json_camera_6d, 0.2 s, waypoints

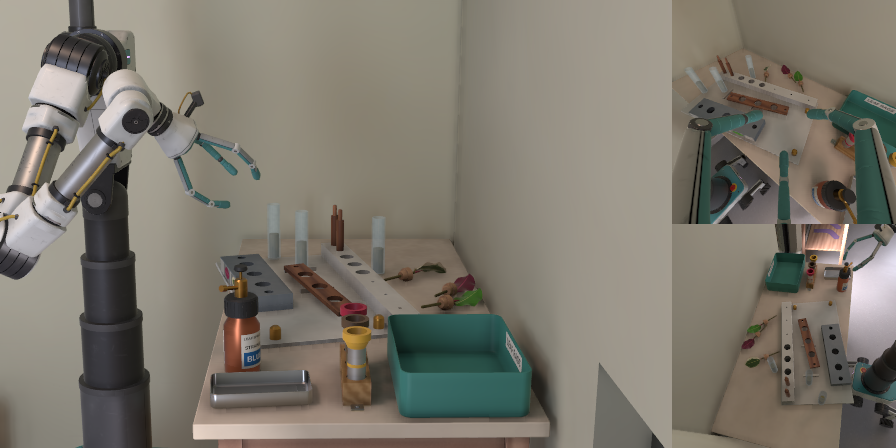R -193 -81 1932, 62 51 60, 29 56 -78, 78, tips 0 -44 200, 40 23 200, -40 23 200. Base. Camera 705, 0 -97 -24
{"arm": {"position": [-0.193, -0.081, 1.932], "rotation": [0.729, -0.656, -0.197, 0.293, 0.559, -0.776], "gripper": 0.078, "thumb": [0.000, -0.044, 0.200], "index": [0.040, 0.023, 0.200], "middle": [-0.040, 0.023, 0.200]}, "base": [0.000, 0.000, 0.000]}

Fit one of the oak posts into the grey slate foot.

{"arm": {"position": [-0.162, -0.099, 1.980], "rotation": [0.832, -0.542, -0.116, 0.283, 0.596, -0.752], "gripper": 0.057, "thumb": [0.000, -0.032, 0.200], "index": [0.029, 0.017, 0.200], "middle": [-0.029, 0.017, 0.200]}, "base": [0.000, 0.000, 0.000]}
